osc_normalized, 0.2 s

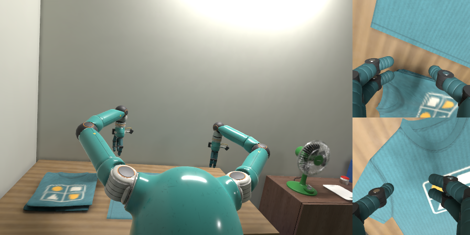R 569 -324 160, -1 0 -100, -93 37 1, 49, tips 0 -34 145, 12 32 146, -12 32 146. L 607 263 192, 0 -1 -100, -96 -29 1, 49, tips 0 34 145, 12 -32 147, -12 -32 147. Base. Camera -681 251 669, 96 -23 -18, -21 -97 14

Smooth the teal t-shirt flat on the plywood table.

[0.055, -0.070, -0.023, 0.006, 0.001, 0.164, 0.21, 0.000, 0.000, 0.000, 0.000, 0.000, 0.000, 0.000, 0.000, 0.000, 0.039, 0.008, -0.006, -0.002, 0.001, -0.172, 0.21, 0.000, 0.000, 0.000, 0.000, 0.000, 0.000, 0.000, 0.000, 0.000, 0.000, 0.000, 0.000]
